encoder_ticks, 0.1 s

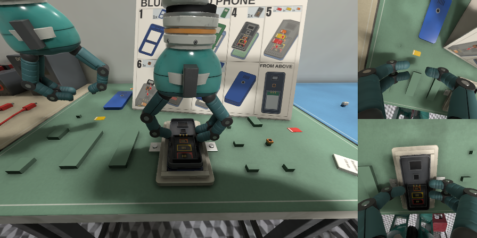R joints 89 22 -74 100 -102 89 -13, 364 67 27, 0 2 -100, 30 -95 -2, 43, tips 0 -32 131, 12 29 131, -12 29 130. L joints 62 87 -52 134 -102 81 9, 378 293 76, 19 4 -98, 56 -82 8, 27, tips 0 23 129, 12 -22 131, -12 -21 130. Torso joints 470. Base. Head 17 34. Camera 192 25 188, 79 24 -56, 29 -96 0
3059,2301,1211,3182,892,3062,1903,43,0,-32,131,12,29,131,-12,29,130,2750,3032,1459,3568,884,2972,2147,27,0,23,129,12,-22,131,-12,-21,130,470,0,0,2048,2238,2439

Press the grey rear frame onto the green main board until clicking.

3057,2299,1210,3178,890,3060,1900,29,0,-22,127,12,20,128,-12,21,127,2750,3032,1459,3568,884,2972,2147,28,0,23,129,12,-22,130,-12,-21,130,470,0,0,2048,2237,2439
